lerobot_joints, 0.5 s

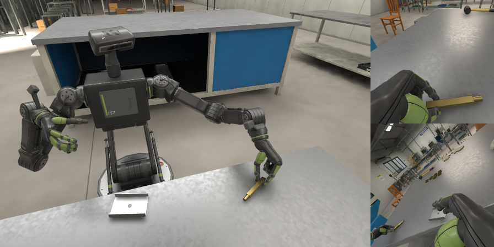R joints 35 36 6 141 -113 80 -83, 402 -129 172, 20 95 -22, 98 -21 -3, 96, tips 15 -12 123, 21 106 124, 4 106 125, -13 107 122, -28 104 102. L joints 62 47 -25 66 51 -72 46, 659 447 18, 31 -42 -85, -80 -61 1, 1, tips 15 -35 124, 22 -57 126, 7 -45 62, -10 -43 56, -22 -42 51. Torso joints 158. Camera 1063 60 591, -80 23 -56, 28 96 -1
{"right_j1.pos": 35.0, "right_j2.pos": 35.9, "right_j3.pos": 5.8, "right_j4.pos": 141.2, "right_j5.pos": -113.4, "right_j6.pos": 79.8, "right_j7.pos": -83.2, "right_grip.pos": 100, "right_thumb_x.pos": 14.9, "right_thumb_y.pos": -12.0, "right_thumb_z.pos": 123.1, "right_index_x.pos": 21.1, "right_index_y.pos": 105.6, "right_index_z.pos": 124.2, "right_middle_x.pos": 3.9, "right_middle_y.pos": 106.3, "right_middle_z.pos": 125.3, "right_ring_x.pos": -12.5, "right_ring_y.pos": 106.7, "right_ring_z.pos": 121.6, "right_little_x.pos": -28.2, "right_little_y.pos": 104.3, "right_little_z.pos": 102.2, "left_j1.pos": 62.5, "left_j2.pos": 47.3, "left_j3.pos": -24.6, "left_j4.pos": 66.0, "left_j5.pos": 50.9, "left_j6.pos": -72.0, "left_j7.pos": 45.5, "left_grip.pos": 1, "left_thumb_x.pos": 15.4, "left_thumb_y.pos": -34.9, "left_thumb_z.pos": 124.1, "left_index_x.pos": 21.7, "left_index_y.pos": -57.4, "left_index_z.pos": 125.9, "left_middle_x.pos": 6.6, "left_middle_y.pos": -45.3, "left_middle_z.pos": 62.2, "left_ring_x.pos": -10.3, "left_ring_y.pos": -43.2, "left_ring_z.pos": 55.8, "left_little_x.pos": -22.0, "left_little_y.pos": -41.8, "left_little_z.pos": 50.9, "t1.pos": 157.8}

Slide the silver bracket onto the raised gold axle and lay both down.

{"right_j1.pos": 35.0, "right_j2.pos": 35.8, "right_j3.pos": 5.8, "right_j4.pos": 141.2, "right_j5.pos": -113.4, "right_j6.pos": 79.8, "right_j7.pos": -83.1, "right_grip.pos": 100, "right_thumb_x.pos": 14.9, "right_thumb_y.pos": -12.0, "right_thumb_z.pos": 123.1, "right_index_x.pos": 21.1, "right_index_y.pos": 105.6, "right_index_z.pos": 124.3, "right_middle_x.pos": 3.9, "right_middle_y.pos": 106.3, "right_middle_z.pos": 125.3, "right_ring_x.pos": -12.6, "right_ring_y.pos": 106.7, "right_ring_z.pos": 121.6, "right_little_x.pos": -28.2, "right_little_y.pos": 104.3, "right_little_z.pos": 102.2, "left_j1.pos": 65.3, "left_j2.pos": 46.8, "left_j3.pos": -21.3, "left_j4.pos": 55.2, "left_j5.pos": 68.6, "left_j6.pos": -76.4, "left_j7.pos": 14.7, "left_grip.pos": 0, "left_thumb_x.pos": 20.6, "left_thumb_y.pos": -53.9, "left_thumb_z.pos": 116.7, "left_index_x.pos": 19.8, "left_index_y.pos": -35.8, "left_index_z.pos": 115.8, "left_middle_x.pos": 6.5, "left_middle_y.pos": -45.3, "left_middle_z.pos": 62.1, "left_ring_x.pos": -10.8, "left_ring_y.pos": -43.7, "left_ring_z.pos": 55.4, "left_little_x.pos": -21.4, "left_little_y.pos": -41.1, "left_little_z.pos": 51.1, "t1.pos": 157.9}
